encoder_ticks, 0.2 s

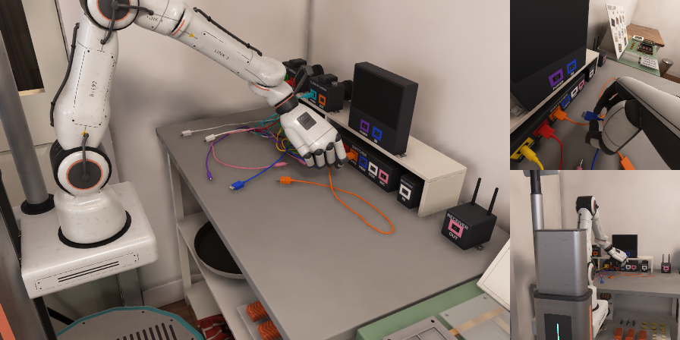R joints -2 13 113 -66 46 119, 678 -83 915, 41 11 -91, 15 -99 -6, 5, tips 24 48 154, 26 85 157, 9 64 89, -14 61 80, -31 59 73. Torso joints 436. Base. Camera 55 -946 1504, 36 78 -51, 91 -42 -1
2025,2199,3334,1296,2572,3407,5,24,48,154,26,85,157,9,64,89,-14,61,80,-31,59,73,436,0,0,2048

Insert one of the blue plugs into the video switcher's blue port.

2019,2272,3281,1221,2603,3524,0,29,77,138,31,57,139,9,64,89,-14,61,80,-30,58,73,437,0,0,2048
